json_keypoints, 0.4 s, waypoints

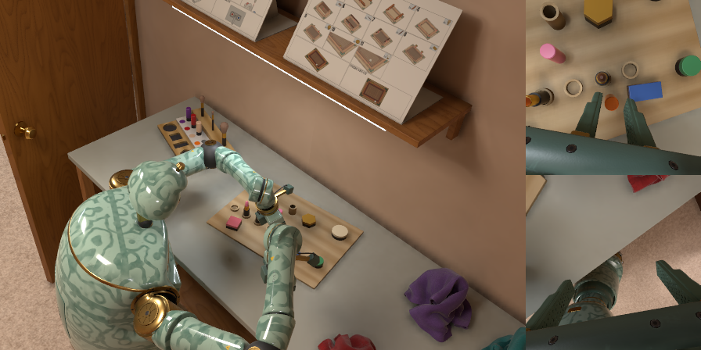R 418 -232 199, 0 0 -100, 0 -100 0, 110. L 549 83 79, 34 2 -94, 7 -100 0, 30. Base. Camera 25 -1054 1413, 28 70 -66, 94 -33 5
{"right": {"points": [417.7, -232.2, 318.6, 417.5, -167.1, 198.6, 417.6, -297.1, 198.6]}, "left": {"points": [507.6, 80.7, 191.8, 550.3, 58.1, 79.2, 547.0, 108.1, 79.1]}, "base": [0.0, 0.0, 0.000]}

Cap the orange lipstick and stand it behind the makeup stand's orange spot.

{"right": {"points": [417.6, -231.9, 318.7, 417.3, -166.8, 198.7, 417.4, -296.8, 198.7]}, "left": {"points": [507.9, 80.6, 147.2, 550.6, 58.1, 34.5, 547.3, 108.0, 34.4]}, "base": [0.2, -0.2, 0.000]}
